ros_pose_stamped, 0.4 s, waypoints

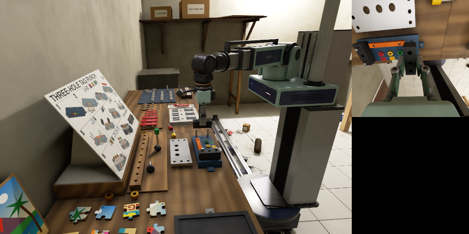R 511 315 114, 1 0 -100, -5 -100 0, 25. Base. Camera 648 1079 443, -3 -93 -37, -100 5 -3
pose: {position: {x: 0.5107, y: 0.3151, z: 0.1135}, orientation: {x: -1.000, y: 0.023, z: -0.002, w: 0.002}}
gripper: {position: 0.0250}
base: {forward: 0.0000, left: 0.0000, turn_left: 0.000}

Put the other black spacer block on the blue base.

pose: {position: {x: 0.5096, y: 0.3091, z: 0.1078}, orientation: {x: -1.000, y: 0.002, z: -0.003, w: 0.000}}
gripper: {position: 0.0153}
base: {forward: 0.0000, left: 0.0003, turn_left: 0.000}
